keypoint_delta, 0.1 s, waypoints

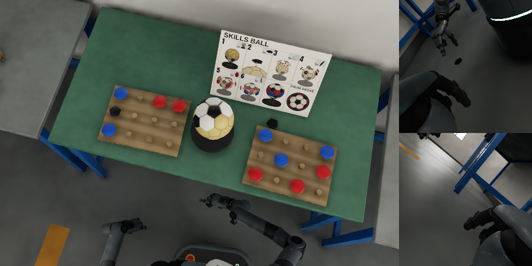R 65 2245 357, -35 93 14, -86 -38 35, 71, tips 17 -13 122, 29 105 123, 6 44 75, -13 41 67. L -332 2160 203, -1 100 0, -93 -1 -37, 40, tips 17 -7 124, 27 -84 125, 6 -44 75, -13 -40 66. Base. Camera 2334, 0 95 33, 100 0 0

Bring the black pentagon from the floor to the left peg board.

R500499499499499504505503500t500506501i500495501m500500500r500500500 L502500501504500503496500499t500498500i500501500m500500500r500500500 B500500500
